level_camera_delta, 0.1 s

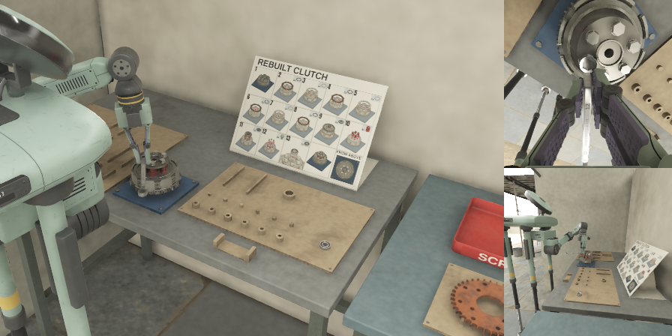R -262 732 1215, 12 99 -7, 98 -10 19, 10. Base. Camera 856, 1 53 85, 100 -3 0

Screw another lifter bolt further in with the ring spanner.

R488500504501559500490 B500500500
